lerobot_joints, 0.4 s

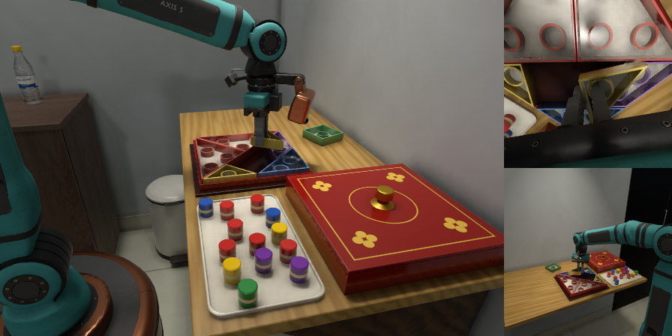R joints -14 -3 113 0 70 40, 590 137 68, 0 0 -100, 44 90 0, 12. Camera 499 -579 366, 8 88 -46, 100 -10 0
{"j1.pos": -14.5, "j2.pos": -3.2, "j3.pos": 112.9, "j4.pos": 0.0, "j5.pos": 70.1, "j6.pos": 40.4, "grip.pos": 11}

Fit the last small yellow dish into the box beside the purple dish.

{"j1.pos": -14.8, "j2.pos": -4.0, "j3.pos": 114.4, "j4.pos": -0.1, "j5.pos": 69.5, "j6.pos": 52.5, "grip.pos": 8}
